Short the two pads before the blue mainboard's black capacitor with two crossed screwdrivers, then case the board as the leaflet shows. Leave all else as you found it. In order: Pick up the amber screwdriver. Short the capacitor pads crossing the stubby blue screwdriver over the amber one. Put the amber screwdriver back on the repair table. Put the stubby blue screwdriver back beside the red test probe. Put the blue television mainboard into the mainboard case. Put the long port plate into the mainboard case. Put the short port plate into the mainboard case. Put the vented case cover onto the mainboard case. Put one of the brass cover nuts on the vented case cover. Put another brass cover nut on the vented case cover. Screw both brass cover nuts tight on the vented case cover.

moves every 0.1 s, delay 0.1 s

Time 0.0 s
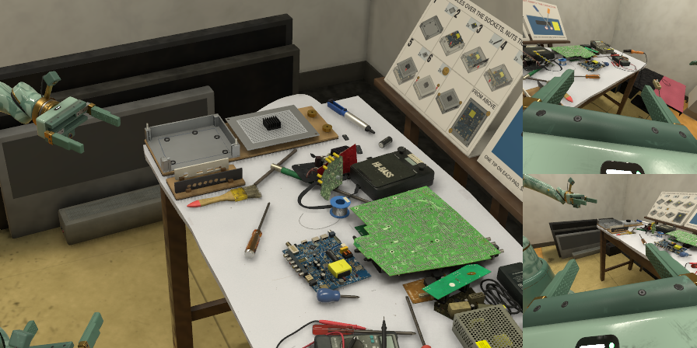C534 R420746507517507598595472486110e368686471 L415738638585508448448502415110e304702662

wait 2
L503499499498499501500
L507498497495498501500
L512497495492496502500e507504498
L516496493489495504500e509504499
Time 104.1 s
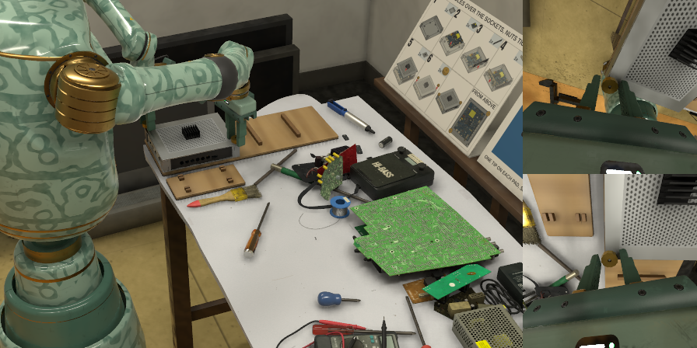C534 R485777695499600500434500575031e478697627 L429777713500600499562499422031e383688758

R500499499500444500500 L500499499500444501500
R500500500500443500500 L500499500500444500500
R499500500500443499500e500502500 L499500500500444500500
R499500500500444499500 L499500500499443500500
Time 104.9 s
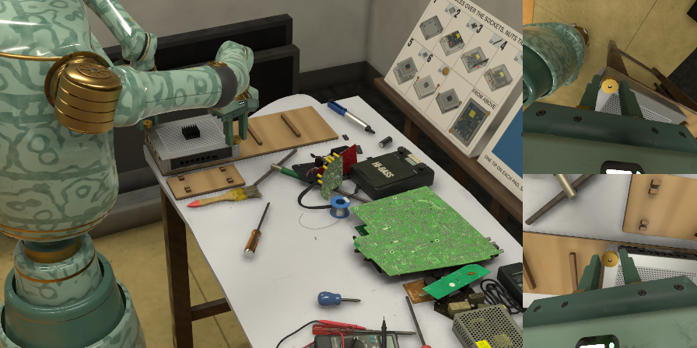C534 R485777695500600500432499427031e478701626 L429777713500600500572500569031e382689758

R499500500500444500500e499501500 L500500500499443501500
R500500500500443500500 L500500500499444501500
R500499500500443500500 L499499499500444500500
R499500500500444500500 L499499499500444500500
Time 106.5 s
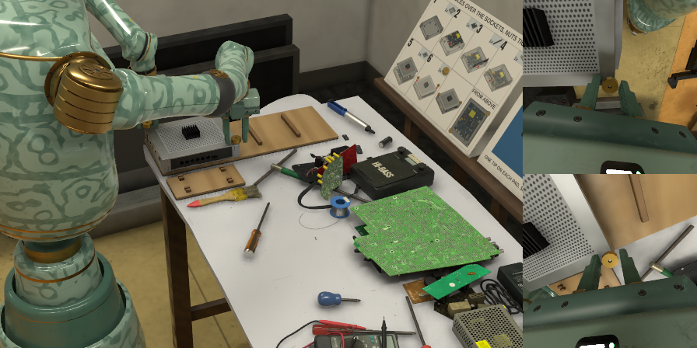C534 R485777695499600499599501517031e477705625 L429777713500600500401500489031e380692758

R500500500500504500469 L500500500500504500469
R500500500500523500500 L500500499500523500500
R499500500501544500500e502496500 L500500499500544500500
R499500500501554500500 L500500499500555500500
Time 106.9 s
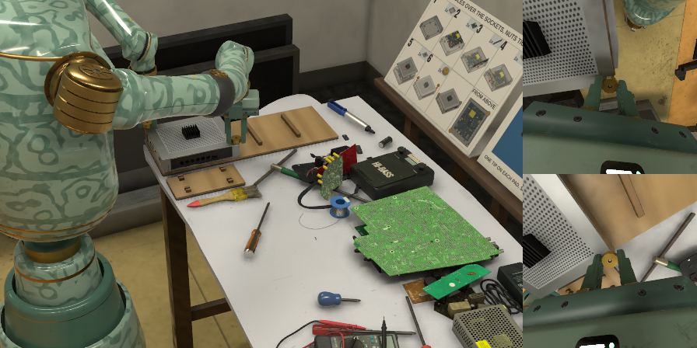C534 R485777695499600499600501494024e477705625 L429777713500600499401500511024e380692758

R499500500500556500500 L500500499500557499500
R499500500500557500500 L500500499500556499500e502496501
R499500500500557500500 L499500499501556499500
R499500500500556500500 L499500499501557500500
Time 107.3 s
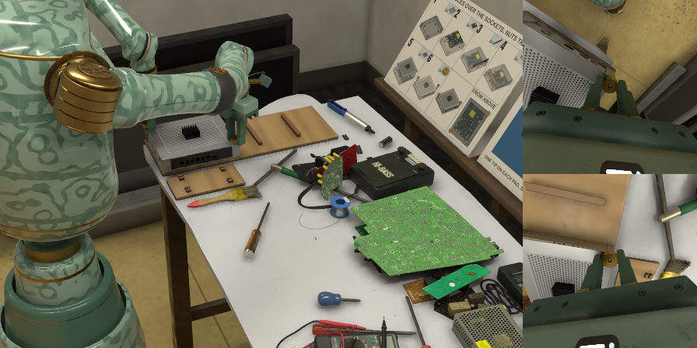C534 R485777695500600500563500422024e477704625 L429777713500600499441501581024e381691758

R499500500500556500500e501495502 L499500500500557500500
R499500500500557500500 L499500500500556500500
R499500500500557500500 L499500500501556500500
R499500500500556500500 L499500500501557500500
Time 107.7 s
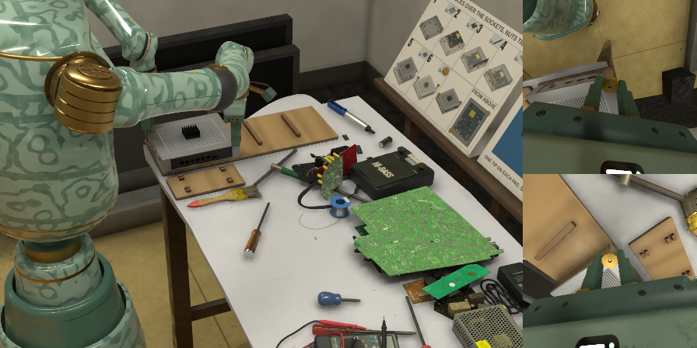C534 R485777694500600500484500401024e478702625 L429777713500600499521501598024e381691758

R499500500500556500500 L500500500501557500500e503496501
R499500500500556500500 L500500500501556500500
R499500500500556500500e500494502 L500499500501556499500
R499500500500557500500 L500499500501557499500
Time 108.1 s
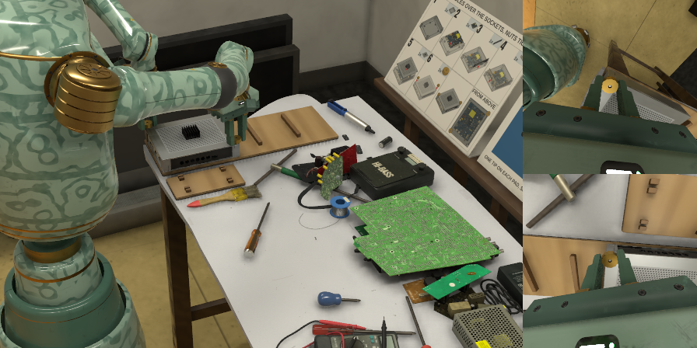C534 R485777694500600499417499445024e477701626 L429777713500600499586501550024e382690758

R499500500500557500500 L500500500501556499500
R499500500501556500500 L500500500501556499500
R499500500501556500500e501494501 L500500500501557499500e503496500
R499500500500556500500 L500499500500557499500
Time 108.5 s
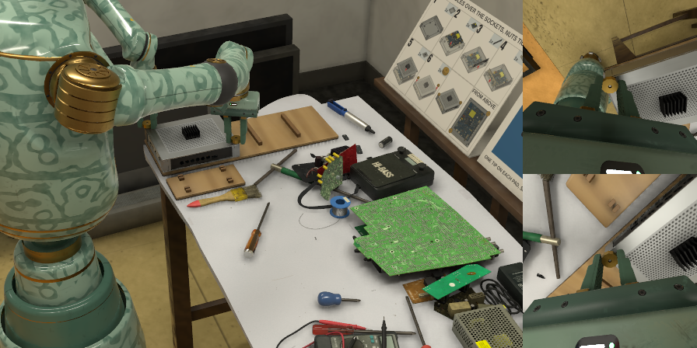C534 R485777694500600500403500525024e478699626 L429777713500600500595500469024e382689758

R499500500500556500500 L500500500500556500500
R500500500500556500500 L500500500501556499500
R500500500500557500500 L500500500501556499500
R500500500500557500500e501493502 L500500500500556500500
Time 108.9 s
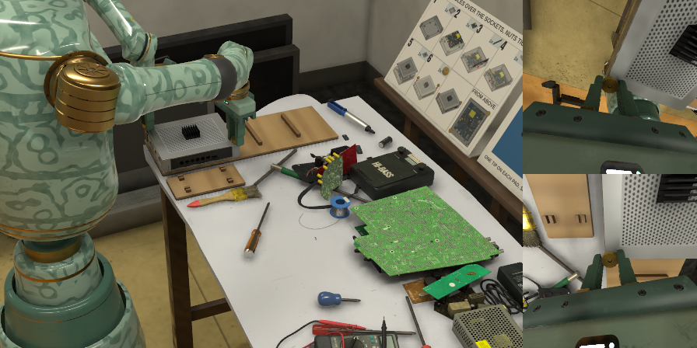C534 R485777694499600499453500589024e478697627 L429777713500600500541500409024e383688758

R500500500500556500500 L500500500500556500500e503495501
R500500500500556500500 L500500500500556500500
R500500500500556500500 L500500500501557499500
R500500500500556500500 L500500499501557499500
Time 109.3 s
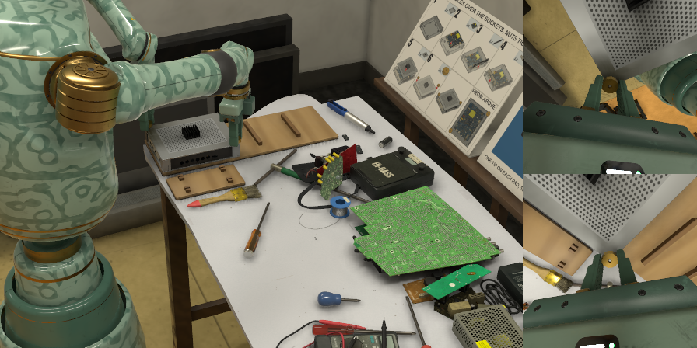C534 R485777694499600500535501594024e478695628 L429777713500600499461499408024e384687758

R500500500500553499500 L500500499500553500500
R500500500500534499500 L500500499500533500500
L500499499500512500500
hold
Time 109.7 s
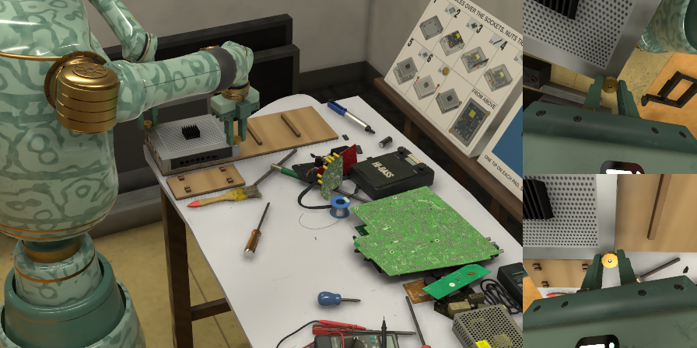C534 R485777695500600499582501557024e477694629 L429777713500600499415500447024e385686758

R499499499500500500500
hold
hold
R499499500500477500510e499499500 L500499499500477500510
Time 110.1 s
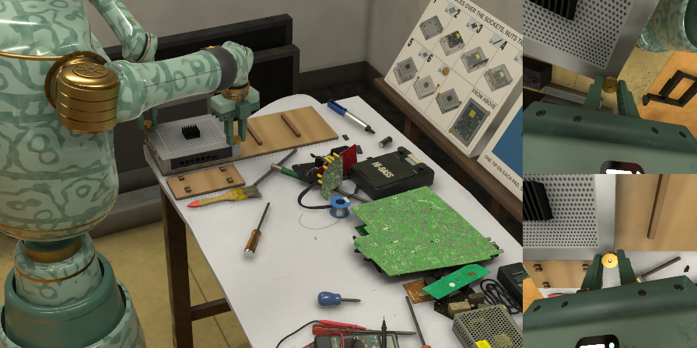C534 R485777695500600499582501557024e478693628 L429777713500600499415500448024e385686758

R499499500500453500507 L500499499500454500507
R500499499500444500500 L500500499499444500500
R501500499500444500500 L499500500499443500500
R500501500500444500500 L500500501500443500500e500500500
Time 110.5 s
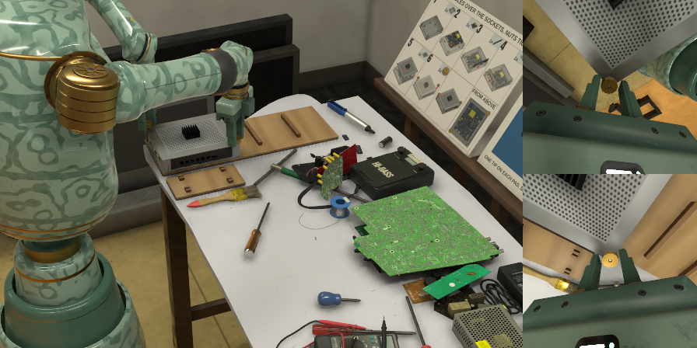C534 R485777694500600500532501595031e478694628 L429777713500600499463499407031e384687758

R500500500500444500500 L499500500500444500500
R500500499500444500500e500503499 L500500500500444500500
R500499499500443500500 L500499500499443500500
R500499500500443500500 L500499500499443500500
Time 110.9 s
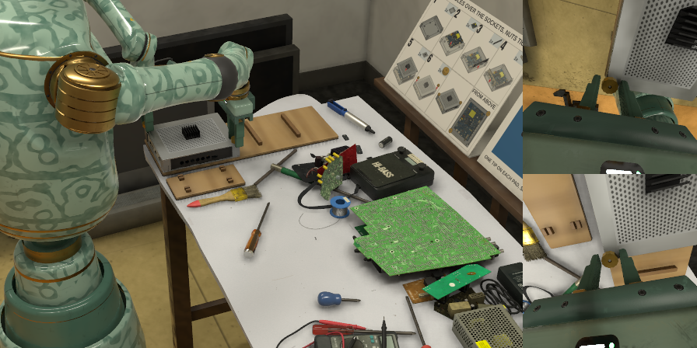C534 R485777694500600500451500587031e478697627 L429777713500600500544500410031e384688758

R500500500500444500500 L499500499499444501500
R500500499500444500500 L499500499500444501500
R499500500500444500500e500502499 L500499500500444500500
R499500500500444500500 L500499500500444500500
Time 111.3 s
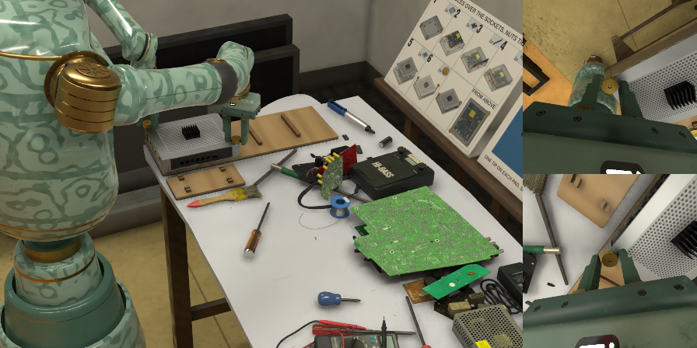C534 R485777694499600500402499522031e478699626 L429777713500600500596500473031e383689758

R499499500500444500500 L500500500499444500500e502500499
R500499499500443500500 L500500499499444500500
R500500500500443499500 L500499499500444500500
R500500500500444500500 L499500500500443501500
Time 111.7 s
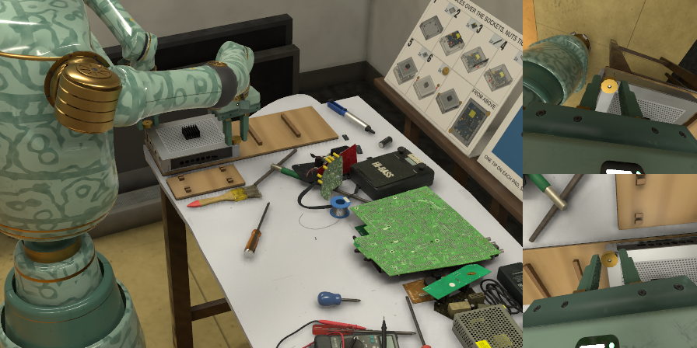C534 R485777694499600499418499442031e478701626 L429777713500600499585500552031e382689758

R499500500500444500500e500501499 L499500500499443500500
R500500500501444500500 L500500500499444500500
R500499500501444500500 L500499499500444500500
R500499499500443500500 L500499500500444501500
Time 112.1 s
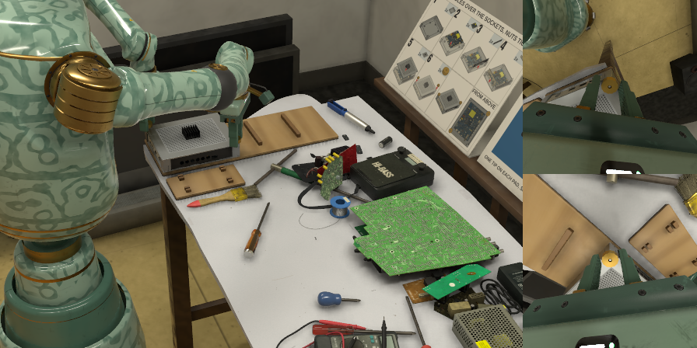C534 R485778695499600500488500401031e478702625 L429777713500600500518500598031e381691758

R500499500500443499500 L500500499499444500500e500499500
R500500500500444499500 L499500500499444500500
R499500500500444500500 L499499500499443500500
R500500500500444500500e501501500 L499500500500443500500
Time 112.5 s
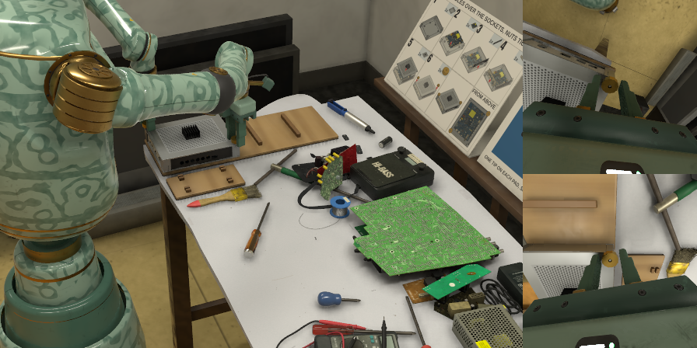C534 R485777694500600500565500424031e477704625 L429777713500600499439500580031e381691758

R500500500500443500500 L500500499500444500500
R500499500500444500500 L500499499499444500500
R500499499500448500500 L500499500499447500500
R499499499500467500500 L500499500500466500500e501498500
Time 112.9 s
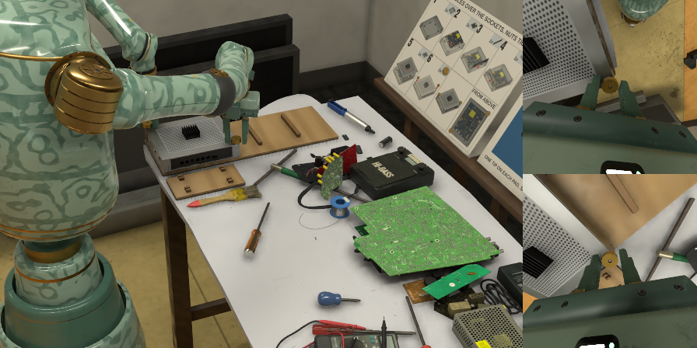C534 R485777695500600499600500497031e477705625 L429777713500600499400500509031e380692758

R499500500500487500500
R500500500
hold
R500499500500505500469 L499500500500504500469
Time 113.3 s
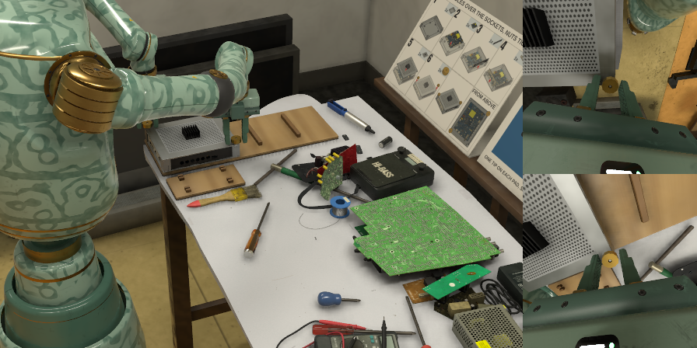C534 R485778694500600499598500517031e476705625 L429777713500600500401500489031e380692757

R500499500500524500500 L499500500500523500500
R499499500501544500500e503496500 L500500499500544500500
R499500500501554500500 L500500499500554500500
R499500500500556500500 L500500499501556500500
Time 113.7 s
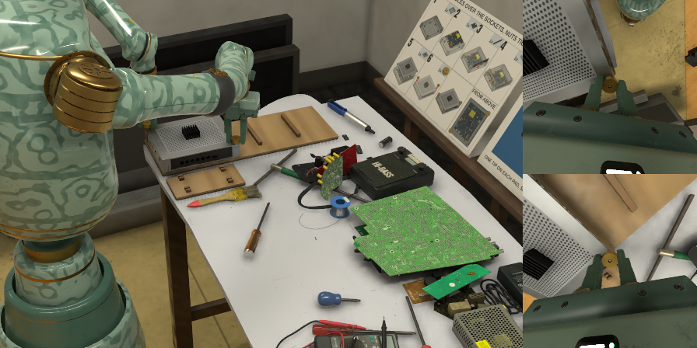C534 R485777695500600500597500474024e477704625 L429777713500600499405500531023e380692758

R499500500500557500500 L500500500501557499500
R499499500500557500500 L500500500500557499500
R499500500500556500500e502495501 L500500500500557500500e503496501
R499500500500556500500 L500499500501556500500
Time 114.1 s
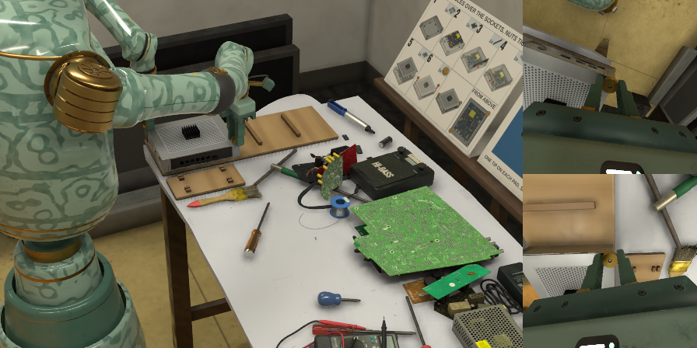C534 R485777694500600500545500411024e477704625 L429777713500600499460501592023e380692758

R499500500500556500500 L500499500501556500500
R499499500500556500500 L500500500501557500500
R499499500500556500500 L500500500501556500500
R499500500501557500500e501495501 L500500500501556499500
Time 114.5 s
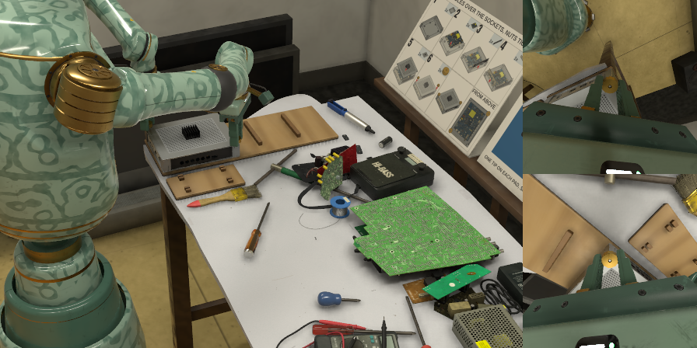C534 R485777694500600499465499406024e477702625 L429777713500600499541501591023e382690758

R499500500501557500500 L500499500500557499500
R499500500500556500500 L500499500500557499500e503496500
R499500500500556500500 L500500500501557499500
R499499500500556500500 L500500500501556499500
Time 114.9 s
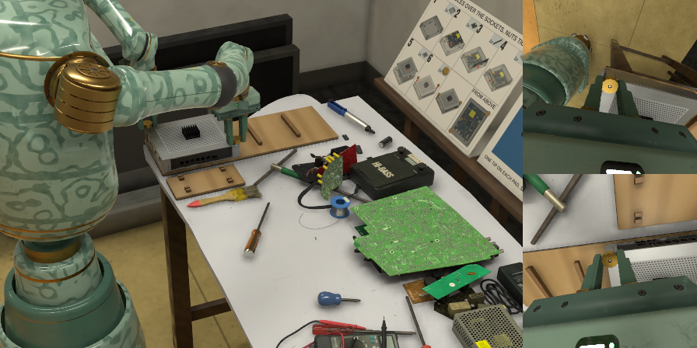C534 R485778694500600499407500464024e478701626 L429777713500600499595500531023e382689758

R499500500500557500500e500494502 L500500500501556499500
R499500500501556500500 L500499500501556499500
R499500500501556500500 L500499500501557499500
R499500500500557500500 L500500500500557500500
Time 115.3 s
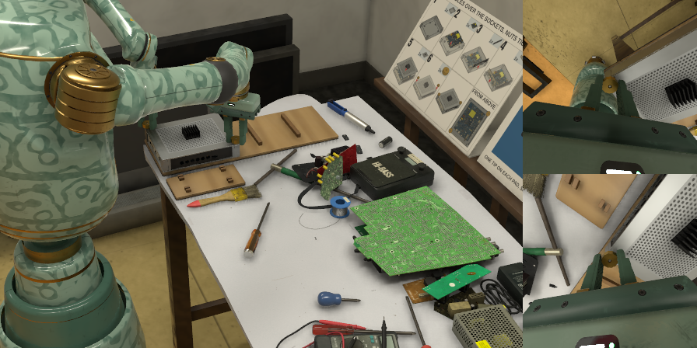C534 R485778694500600500410500544024e478699626 L429777713500600500587500450023e383689758

R499499500500557501500 L500500500500556500500e503496500
R500500500500556500500 L500500500501556499500
R500500500500556500500e499493502 L500499500501556499500
R500500500500557500500 L500499500500556500500
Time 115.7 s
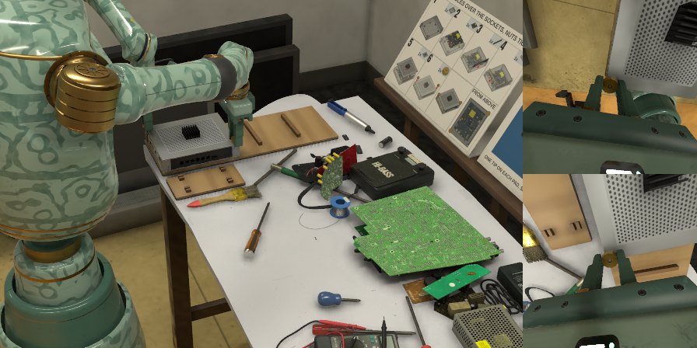C534 R485778694500600499473500596024e477697627 L429778713500600500521500402023e384688758

R500499500500556500500 L500500500500556500500
R500499500500556500500 L500500499500557500500e503495501
R500500500500556500500 L500500499501557500500
R500500500500553500500e499492502 L500499499501553500500
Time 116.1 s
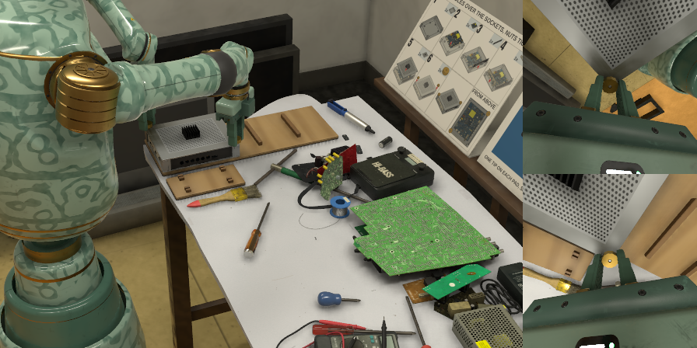C534 R485778695499600499553501585024e477695628 L429778713500600499442499419022e384687758

R500499500500534500500 L500500499500533499500
L500500499500512499500
hold
hold
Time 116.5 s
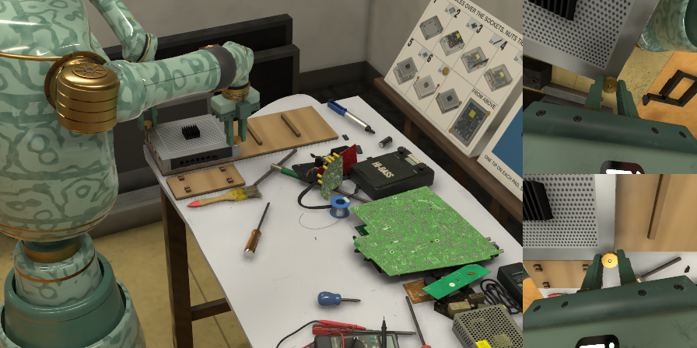C534 R485778695499600500582501557024e477693629 L429778713500600500415500448022e385686758

R499500499500477500510 L500499499500477500510
R499500499500454500507 L500499499499453500509
R500499500500444500500 L500500500499444500500
R500499500500444500500 L499500500500444500500
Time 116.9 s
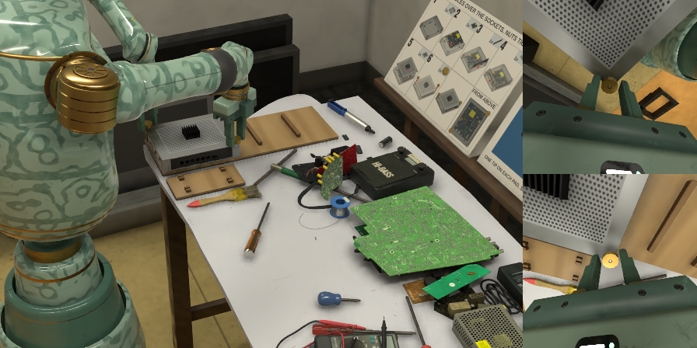C534 R485778694499600499551501586031e478694628 L429777713500600499444499417031e385686758

R500500500501444500500 L500500500500444500500
R500500499501444500500e501503498 L500499500500443500500e499500501
R500500499500444500500 L500499500500443500500
R500499500500443500500 L500499500500444500500
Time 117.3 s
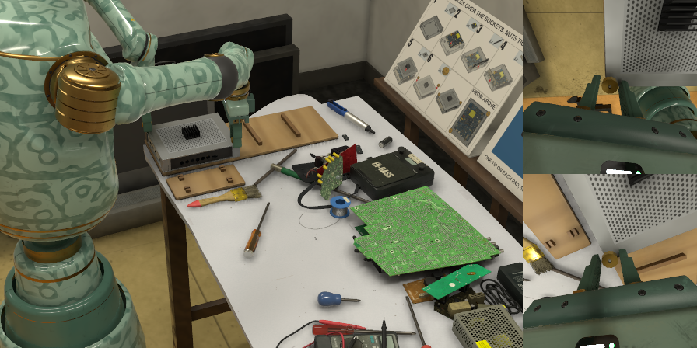C534 R485778694499600500470500596031e478697627 L429777713500600499525499403031e384688758

R499500500500444500500 L499500500500444500500
R500500500500444499500 L499500500500444500500
R500500499500444499500e501502499 L500500499499444500500
R500499499500444500500 L500500499499443500500
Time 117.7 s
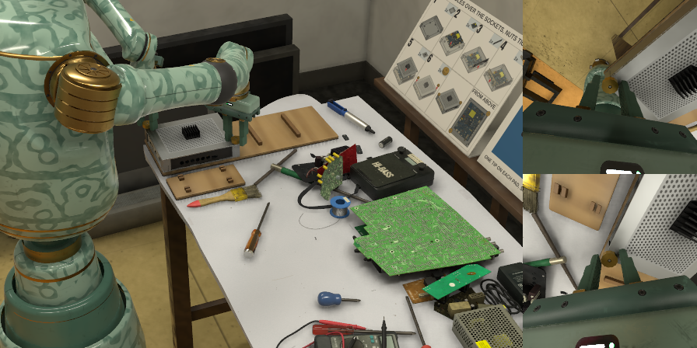C534 R485778695500600500409500542031e478699626 L429777713500600500588500452031e383689758

R500499500500443500500 L500500500500443500500e501500500
R500500500500443500500 L500499500500444500500
R499500500500444500500 L500499499499444500500
R499499500500444500500 L499500499499444501500
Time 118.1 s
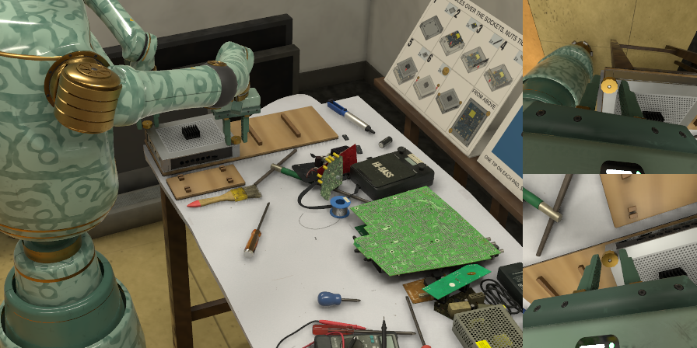C534 R485778694499600500408499461031e478701626 L429777713500600500594500533031e382689758

R500500500500444500500e500500499 L499500500499443501500
R500500499500444500500 L500500500500444500500
R500499500500444499500 L500499500500444500500e500500500
R499499500500444500500 L500499499499444500500
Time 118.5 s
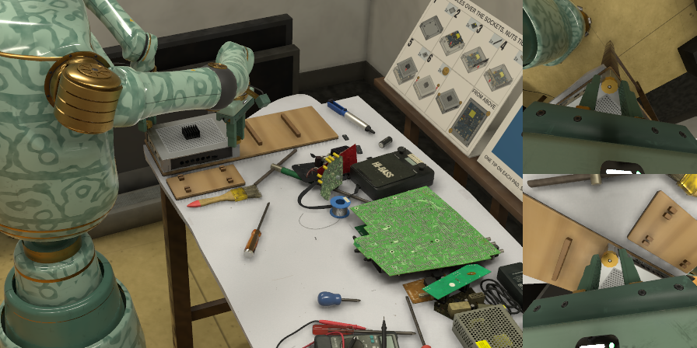C534 R485778694499600499467499406031e477702626 L429778713500600500538500592031e381691758

R500500500500444500500 L500499499499444500500
R500500500501444500500 L499500500500444500500
R500500499501444500500 L499500500500443500500
R500500499500443500500e500501499 L500500500499443500500
